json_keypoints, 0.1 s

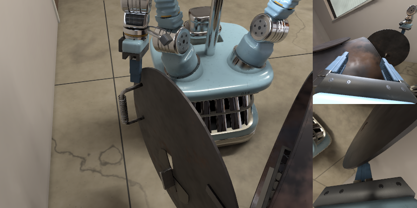R 372 -380 668, 29 -10 -95, 86 -40 31, 0. L 460 246 770, 53 -85 -7, -79 -46 -40, 94. Camera 1015 -435 1283, -65 12 -75, 18 98 0
{"right": {"points": [337.2, -367.9, 782.5, 363.2, -376.1, 665.2, 380.5, -384.0, 671.3]}, "left": {"points": [396.6, 347.5, 778.2, 414.6, 219.5, 747.6, 505.0, 272.1, 793.0]}}

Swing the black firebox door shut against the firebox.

{"right": {"points": [320.0, -314.9, 783.6, 345.4, -319.5, 666.0, 363.5, -326.8, 672.0]}, "left": {"points": [396.4, 347.6, 778.2, 414.5, 219.6, 747.6, 504.8, 272.2, 793.0]}}
